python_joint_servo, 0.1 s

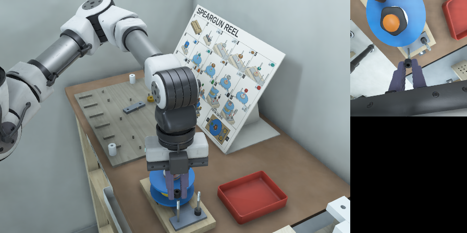R joints -25 106 80 129 70 82 17, 496 -263 976, -5 -10 -99, 85 -53 1, 14. Torso joints 614. Base. Camera 191 -638 1503, 51 64 -58, 78 -62 0
arm.servo_j([-0.439, 1.846, 1.388, 2.246, 1.216, 1.428, 0.302])
arm.gripper.move(0.014)
torso.move(0.614)
base.move(0.000, 0.000, 0.000)

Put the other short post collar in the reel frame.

arm.servo_j([-0.424, 1.838, 1.417, 2.248, 1.243, 1.410, 0.292])
arm.gripper.move(0.000)
